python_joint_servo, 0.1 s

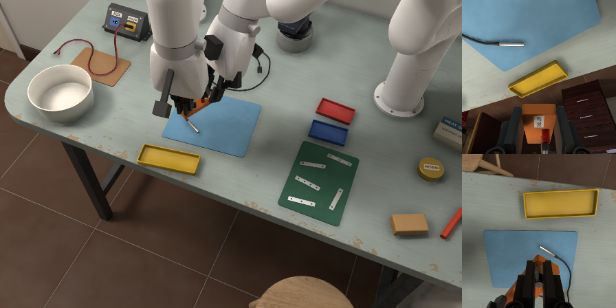R joints 61 11 -28 111 7 59 16, 480 -39 989, 0 1 -100, 24 -97 -1, 7. L joints -66 7 115 137 -39 29 -121, 402 -20 971, 39 -14 -91, 34 94 0, 29. Camera 949 336 1679, -49 -28 -83, -51 86 1
right.servo_j([1.065, 0.194, -0.492, 1.945, 0.117, 1.026, 0.277])
right.gripper.move(0.007)
left.servo_j([-1.161, 0.129, 2.000, 2.397, -0.686, 0.503, -2.109])
left.gripper.move(0.029)

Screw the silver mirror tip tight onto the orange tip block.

right.servo_j([1.099, 0.192, -0.533, 1.954, 0.115, 1.025, 0.826])
right.gripper.move(0.000)
left.servo_j([-1.166, 0.131, 2.007, 2.397, -0.701, 0.503, -2.093])
left.gripper.move(0.000)
